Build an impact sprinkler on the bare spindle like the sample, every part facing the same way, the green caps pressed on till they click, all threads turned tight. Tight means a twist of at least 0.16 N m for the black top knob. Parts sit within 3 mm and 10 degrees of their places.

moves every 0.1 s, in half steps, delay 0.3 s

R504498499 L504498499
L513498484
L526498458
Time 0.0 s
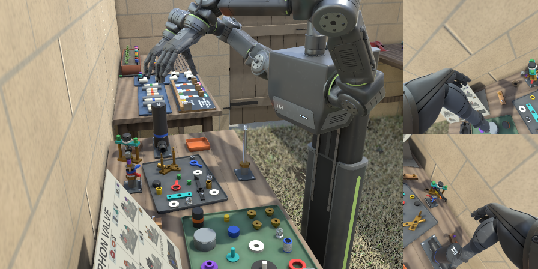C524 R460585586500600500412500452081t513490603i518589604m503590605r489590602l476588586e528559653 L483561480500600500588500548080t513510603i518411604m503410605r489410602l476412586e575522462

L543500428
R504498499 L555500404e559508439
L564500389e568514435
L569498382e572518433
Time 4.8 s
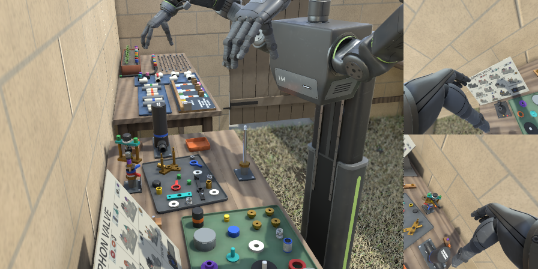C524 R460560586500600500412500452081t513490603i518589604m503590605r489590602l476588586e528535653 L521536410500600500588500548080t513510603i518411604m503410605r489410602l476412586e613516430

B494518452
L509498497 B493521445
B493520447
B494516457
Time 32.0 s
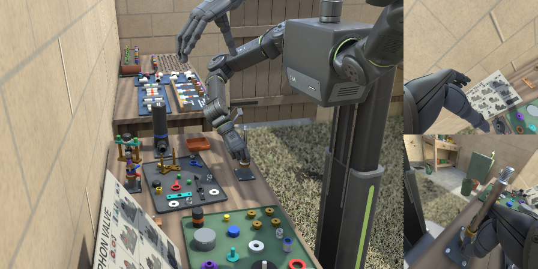C524 R535653536535593512529501404018t514518591i514558592m505537554r491535548l482534544e519592623 L502536420500600500596500528080t513510603i518411604m503410605r489410602l476412586e596515421

R500482500r500500502l500500501
R487474496496500499500m500500502l501500501
R463472490r500500502l501500501
R438476483l501500501
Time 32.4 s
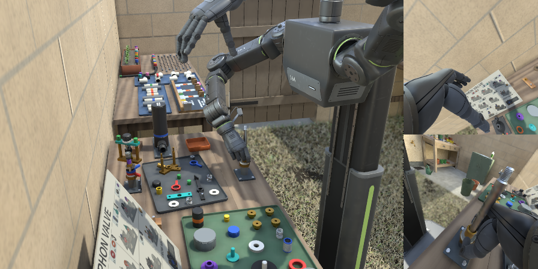C524 R535653536535593511529501404019t514517591i514562591m505537561r491534553l482533547e519592623 L502536420500600500596500528080t513510603i518411604m503410605r489410602l476412586e596515421

R421480476l500500502
R415488475500514500500r500500501
R419498478500538500500e490492490
R424506483500562500500
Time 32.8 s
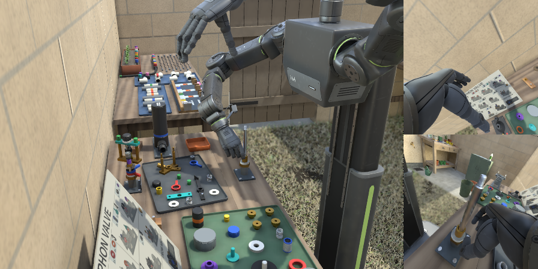C524 R528649534535593510529499404019t514518590i514562591m505537562r491534555l482533549e517591622 L502536420500600500596500528080t513510603i518411604m503410605r489410602l476412586e596515421

R427512486500574500500
R429516488500580500500
R429518486500582500500
R429518486500584500500
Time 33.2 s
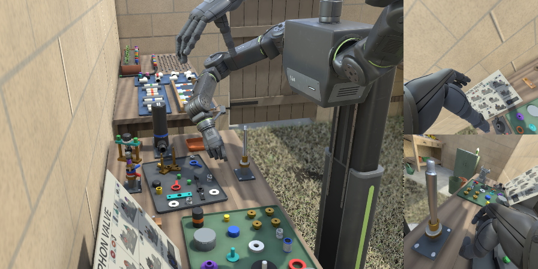C524 R515649530537593503508500400019t514518590i514562591m505537562r491534556l482533550e515590620 L502536420500600500596500528080t513510603i518411604m503410605r489410602l476412586e596515421

R430516484500584500500
R432514484500584502500
R434514485498584502500
R434514485498584502500
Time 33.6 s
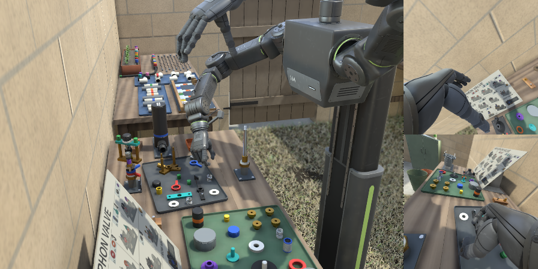C524 R501652527535593485458501409019t514518590i514562591m505537562r491534556l482533550e517590623 L502536420500600500596500528080t513510603i518411604m503410605r489410602l476412586e596515421

R432516484498584502500
R432516482500584502500
R432516482500584502500
R436514483500580502500
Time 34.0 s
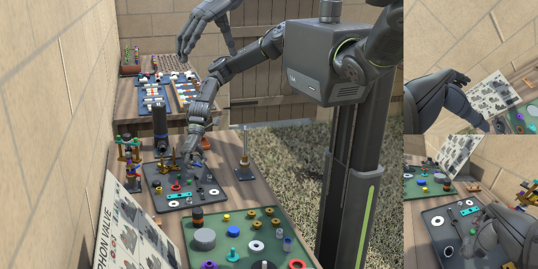C524 R491654524526593473426501433019t514518590i514562591m505537562r491534556l482533550e519595622 L502536420500600500596500528080t513510603i518411604m503410605r489410602l476412586e596515421

R444512486500572502500
R459510491500556502500e508536451
R477504494
R490502498500516502500
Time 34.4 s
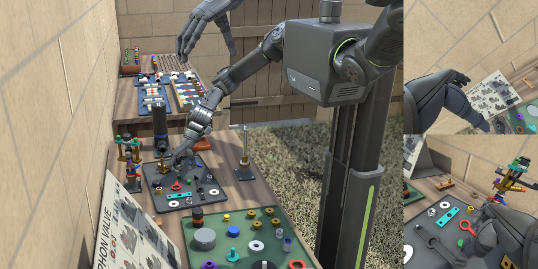C524 R479657520511593464403502476019t514518590i514562591m505537562r491534556l482533550e524607613 L502536420500600500596500528080t513510603i518411604m503410605r489410602l476412586e596515421

R498500500500506502500
hold
hold
R498512487500502502500t500497500i500503500
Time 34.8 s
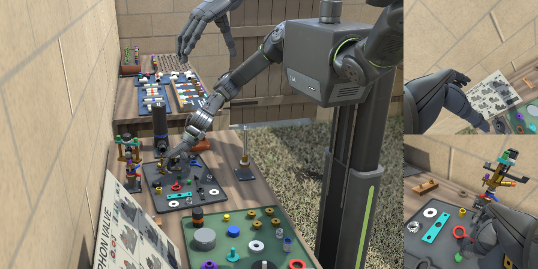C524 R475658519505593463400501490019t514518590i514562591m505537562r491534556l482533550e524609609 L502536420500600500596500528080t513510603i518411604m503410605r489410602l476412586e596515421

R497526473t499494500i499506500
R495540469500502502500i499505500
R497546473
R497546483
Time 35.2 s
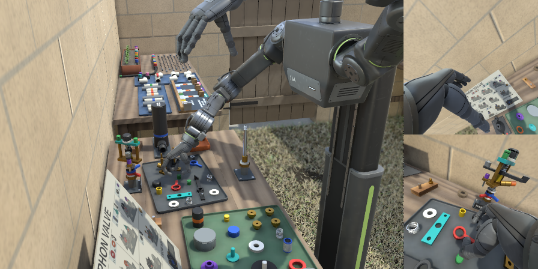C524 R475659518504593462400500491021t514516590i514563591m505537562r491534556l482533550e524610609 L502536420500600500596500528080t513510603i518411604m503410605r489410602l476412586e596515421

R499538494
R502524498
R502512502
hold
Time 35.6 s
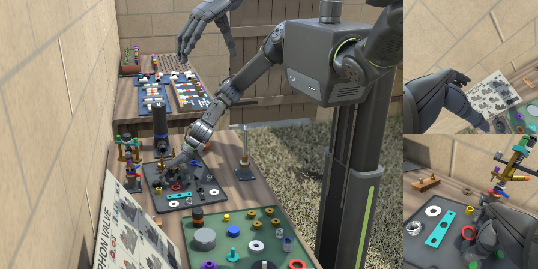C524 R474666514503593462400500492027t513512590i513567591m505537562r491534556l482533550e525613602 L502536420500600500596500528080t513510603i518411604m503410605r489410602l476412586e596515421

hold
hold
Rt500502500i500497500
Rt500504500i500495500
hold
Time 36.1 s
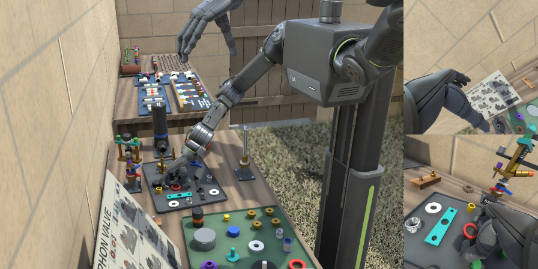C524 R474668514503593462400500492027t513512590i513567591m505537562r491534556l482533550e526614601 L502536420500600500596500528080t513510603i518411604m503410605r489410602l476412586e596515421

Rt500504500i500495500
Ri500495500
hold
Rt500502500i500495500
Rt500503500i500495500
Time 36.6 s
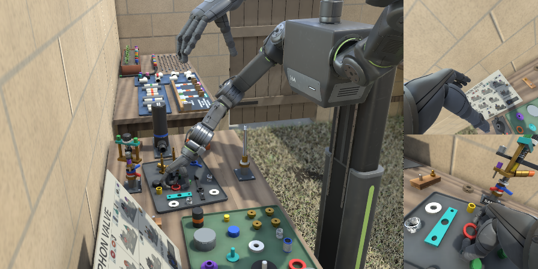C524 R474669514503593462400500492021t513515590i514562591m505537562r491534556l482533550e526614601 L502536420500600500596500528080t513510603i518411604m503410605r489410602l476412586e596515421

Rt500499500i500499500
Rt500503500i501497499m500500499r500500499l501500499
Rt500505498i501495497m500500497r500500497l501500498
Rt500504499i501496498
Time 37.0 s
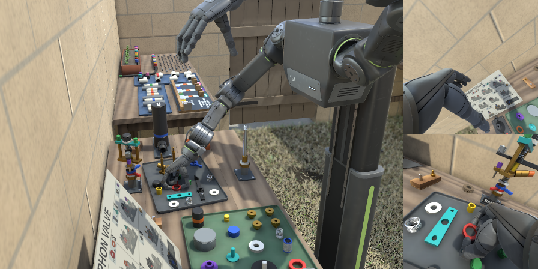C524 R474669514503593462400500492018t514517590i514557592m505536562r491534556l482533550e526614601 L502536420500600500596500528080t513510603i518411604m503410605r489410602l476412586e596515421

R502498502t499502500i500497499m500500497l501500498
R502490502t499500500i500497499m500500497r500500498l500500498
R504480503500498502500r500500498l500500498
R508464503500486502500m500500497r500500498l500500498
R511450506500472500500r500501498l500501499
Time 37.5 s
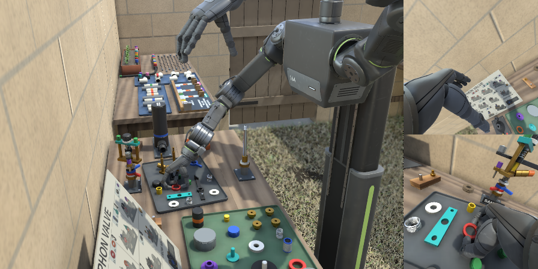C524 R474669514503593462400500492016t514519590i514558591m505537559r492534553l483533548e526614601 L502536420500600500596500528080t513510603i518411604m503410605r489410602l476412586e596515421

R517436509500450500500t501503499i501495499l500501499e460442544
R521426510500434500500e451422550
R524420512500422500500t501504499i501494499m500501499r500501498l500501499
R526416513500418500500t500504498
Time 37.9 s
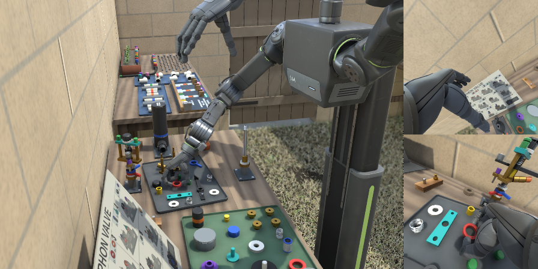C524 R475664514505593463401499486017t513518591i514558591m505537556r492534551l482533546e525612604 L502536420500600500596500528080t513510603i518411604m503410605r489410602l476412586e596515421

R528416513500416498500t500505498i501493497m500501498l500501498
R531414511498414498500t500506498i501492497r500501498
R531414511498414498500i501491496
R531412511498414500500
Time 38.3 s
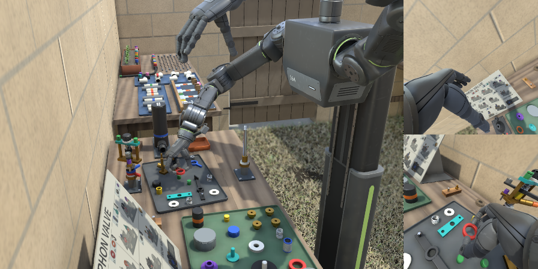C524 R479651516520593469417499444016t514519591i514558592m505538555r492535549l482535544e515596613 L502536420500600500596500528080t513510603i518411604m503410605r489410602l476412586e596515421

R533414510498414500500
R535414510498414498500
R540418513498414498500
R548422514498414498500
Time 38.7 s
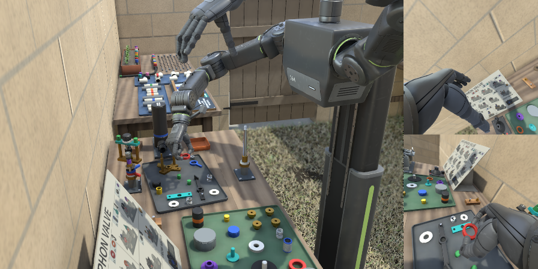C524 R484638518532593482451500413016t515519591i514558592m505538553r492536547l482535543e510585614 L502536420500600500596500528080t513510603i518411604m503410605r489410602l476412586e596515421

R556430518500414498500
R565440521500414498500e476462465
R573456525500414500500e473446467
R578470528500414500500e473436467
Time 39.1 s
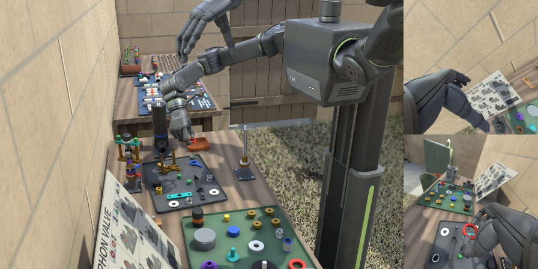C524 R491625520536593498496500400016t515519591i514558592m505538553r492536547l482535543e507582610 L502536420500600500596500528080t513510603i518411604m503410605r489410602l476412586e597515421

R582482528500414498500e476434463
R584490531502414498500e478434460
R586496531502414498500e481434456
R588498533502414498500e482430448
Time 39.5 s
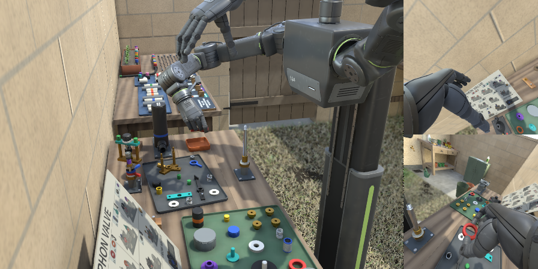C524 R501619524533593513537500407016t515519591i514558592m505538553r492536547l482535543e504575607 L502536420500600500596500528080t513510603i518411604m503410605r489410602l476412586e596515421

R588498533502416498500e485428445
R588500533500416498500e488424437 Le496500501
R588500533500416500500e494422430
R584502533502420500500e499422423
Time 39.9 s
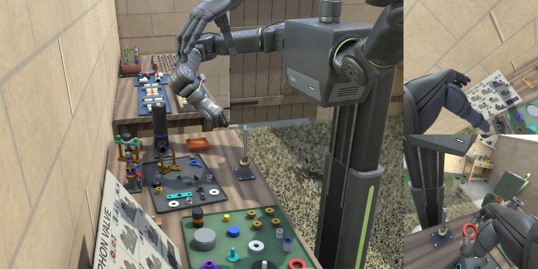C524 R514618529523593528575501434016t515519591i514558592m505538553r492536547l482535543e501565601 L502536420500600500596500528080t513510603i518411604m503410605r489410602l476412586e597515421

R572506531502432500500e503436423
R556510526502448498500e507446436
R536508516500466498500t499506498
hold
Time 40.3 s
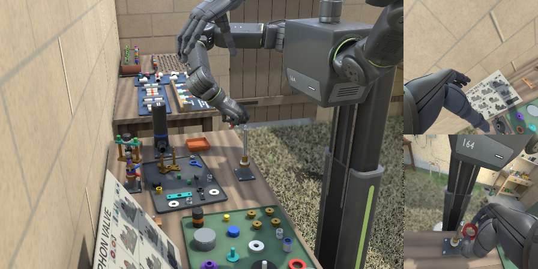C524 R527618534508593535597501475016t515519591i514558592m505538553r492536547l482535543e500552590 L502536420500600500596500528080t513510603i518411604m503410605r489410602l476412586e596515421

R507500505500494500500t499504498i501493498m500500499
R503500505t499502499i501496499m501500500
Rm500500501r500500501l500500501
Ri501495498r500499501
